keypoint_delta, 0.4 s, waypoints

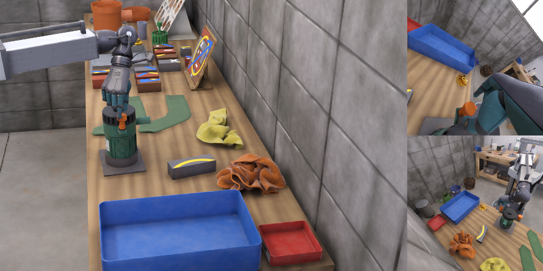R -245 762 1631, 0 100 0, -18 0 -98, 26, tips 15 16 122, 16 78 123, 6 36 87, -9 31 78, -19 33 70. Base. Camera 990, 1 46 89, 100 -1 0

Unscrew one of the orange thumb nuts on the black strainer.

R500515500501500496499500506t500500499i500501500m500500500r500499499l501500500 B500500500
